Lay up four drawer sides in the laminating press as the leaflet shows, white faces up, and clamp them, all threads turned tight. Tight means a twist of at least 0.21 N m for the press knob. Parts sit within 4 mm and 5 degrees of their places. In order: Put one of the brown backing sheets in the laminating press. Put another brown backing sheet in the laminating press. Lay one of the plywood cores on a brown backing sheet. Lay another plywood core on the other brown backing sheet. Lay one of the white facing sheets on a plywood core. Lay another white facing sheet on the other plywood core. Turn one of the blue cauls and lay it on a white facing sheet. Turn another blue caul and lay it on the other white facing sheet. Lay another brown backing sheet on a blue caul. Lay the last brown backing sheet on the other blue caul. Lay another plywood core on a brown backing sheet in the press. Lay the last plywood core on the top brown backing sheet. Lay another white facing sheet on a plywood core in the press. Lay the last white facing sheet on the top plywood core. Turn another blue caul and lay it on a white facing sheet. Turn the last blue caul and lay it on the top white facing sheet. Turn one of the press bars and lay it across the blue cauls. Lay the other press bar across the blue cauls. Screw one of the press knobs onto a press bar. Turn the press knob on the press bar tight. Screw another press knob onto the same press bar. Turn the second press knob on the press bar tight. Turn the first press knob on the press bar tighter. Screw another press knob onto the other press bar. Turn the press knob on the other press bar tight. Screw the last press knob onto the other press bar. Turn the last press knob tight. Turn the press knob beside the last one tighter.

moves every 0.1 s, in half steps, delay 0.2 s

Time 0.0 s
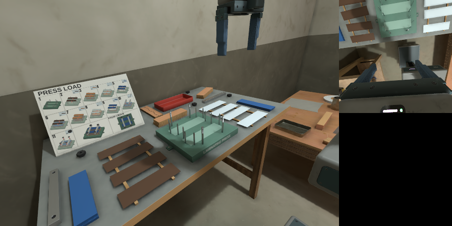C525 R542510357500600500583500555110e624432332

hold
B504500503
B515500511
B529501522
B543501532
B554502539
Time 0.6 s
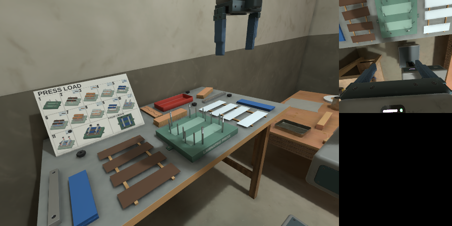C525 R539509358499600501583500557110e623432333

R498500500 B561502544
B564503548
B563503546
B558502542
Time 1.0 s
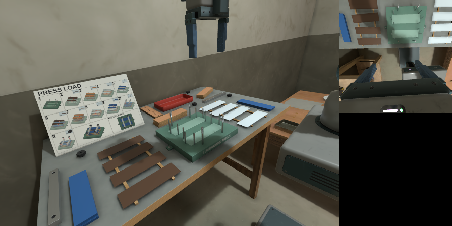C525 R521510364499600500576500566110e609432347

B549502534
B537501526
B523501517
hold
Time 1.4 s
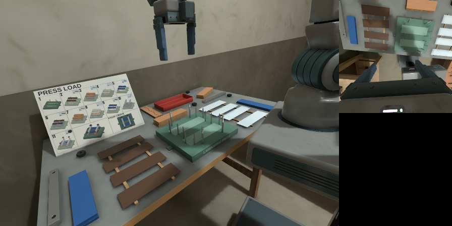C525 R503510367500600500567500574110e590432362

hold
hold
hold
R498502502
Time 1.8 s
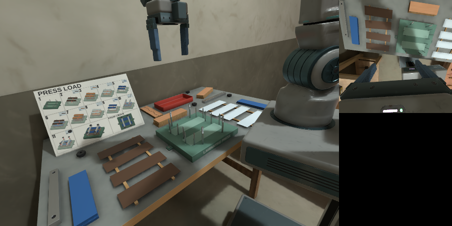C525 R500509367499600500566500575110e586432365

hold
hold
hold
R495514495500494500460
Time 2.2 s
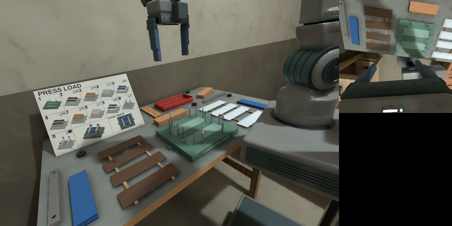C525 R500510368499600500566500575110e586432365

R489530488500488500460
R481550477500480500460
R475566469500472500489
R470582463500466500500
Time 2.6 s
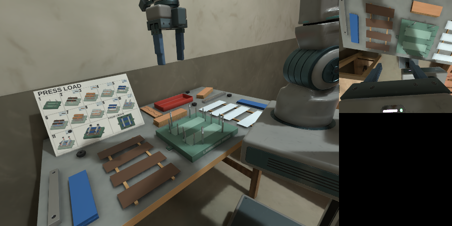C525 R499514366500600500562500579068e584432364

R465592460500464500500
R463596459500462500500
R465596458500460500500
R465596458498460500500
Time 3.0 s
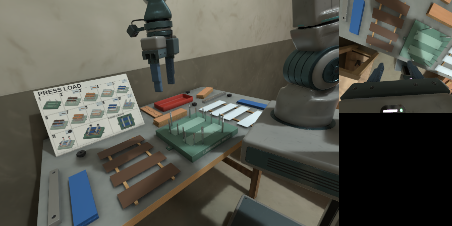C525 R492531358500600500541500591066e573435363

R465596458498462500500
R465594458498462500500
R467592460500462502500
R473584467500462502500
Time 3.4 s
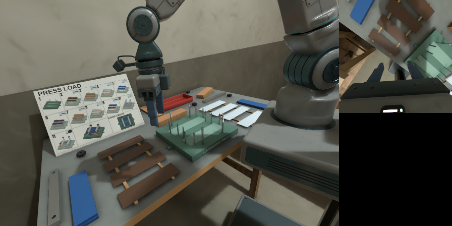C525 R484551349501600500514500599066e557441360

R478578472500462500500
R484568481498464500500
R489560488498466500500
R495552497500468502500
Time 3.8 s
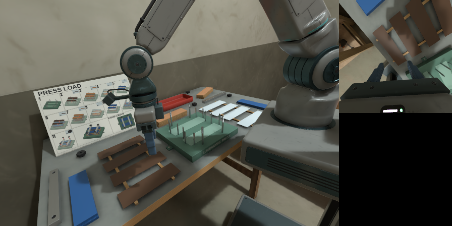C525 R479568342501600500486500599066e543450358

R500548498500468502500
R502546500500468500500
R500544500498468500500
R500542500498470500500
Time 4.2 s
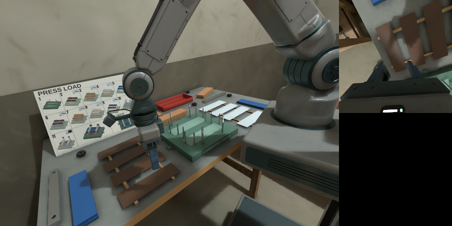C525 R478579341500600500464500593066e536456358

R502540502500472500500
R500530500500478500500
R500520500500486500500
hold
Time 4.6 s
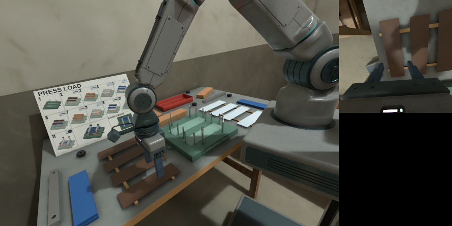C525 R478588341500600500445500583066e531461360

hold
hold
hold
R500512498
R499526496
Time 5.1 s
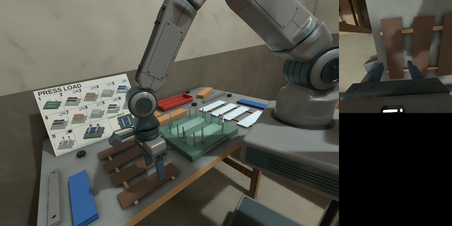C525 R478590341500600500441500581066e529462360

R499534496
R500534498
R500528500
R500520500
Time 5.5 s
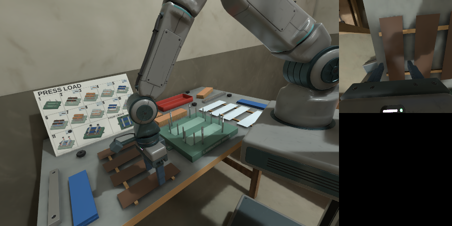C525 R478595341501600500442500581066e527465359

hold
hold
hold
hold
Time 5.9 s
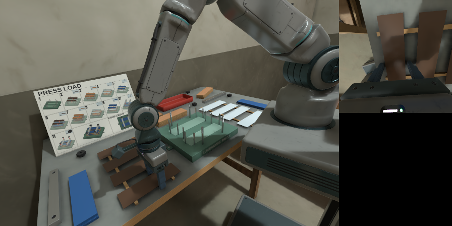C525 R478599341501600500442500581066e525468358

R500500500500500500483
hold
hold
hold
R500498500
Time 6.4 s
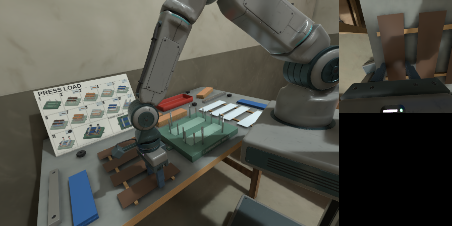C525 R478598341500600500442500581054e525468358

R500484500500500500494
R500468500
R502444500
R502426502
R503408503
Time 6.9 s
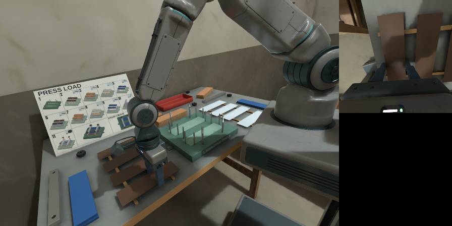C525 R477595341500600500442500581054e526466359

R507402513500500500500
R518412537e559446520
R532432563
R543462585
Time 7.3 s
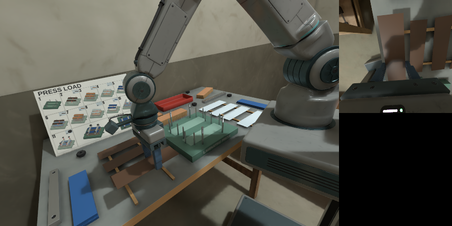C525 R478578342500600500442500581054e536456361

R547484594
R549498596
R549500596
R549500598
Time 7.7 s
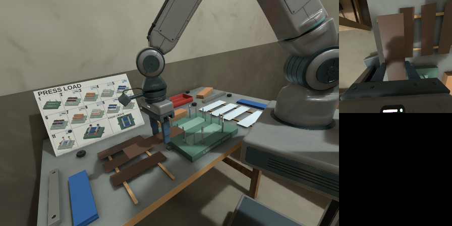C525 R486568357500600500441500581054e547447369

R547498598
R549500596
R549500596
R549500596
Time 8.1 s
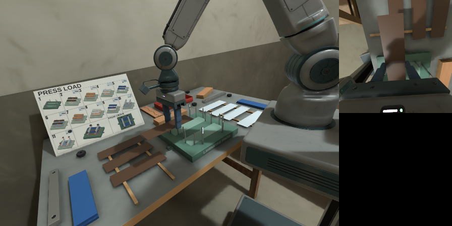C525 R496568378500600500441500581054e554444377

R549500598
R549500596
R547502594
R542510581500500500500
